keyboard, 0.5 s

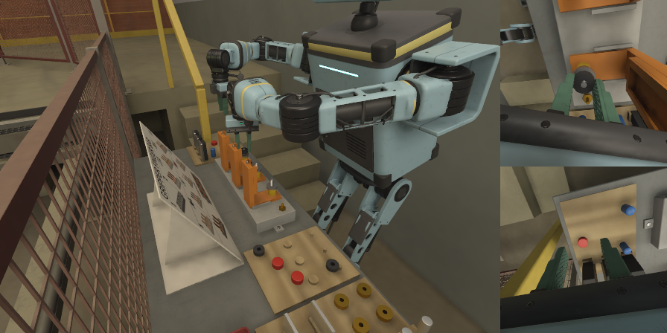R -130 385 1108, 1 100 0, 40 0 -92, 47. L -41 447 862, 0 100 0, -100 0 -6, 27. Base. Camera 546, -2 52 85, 100 4 0

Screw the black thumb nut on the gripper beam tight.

L> i1 e64 l1 x27
